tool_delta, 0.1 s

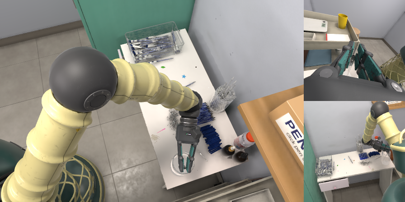R 122 819 97, -8 37 -93, -100 1 9, 13. Camera 1719, 0 92 39, 100 0 0

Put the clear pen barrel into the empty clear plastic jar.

R484500504500499500487
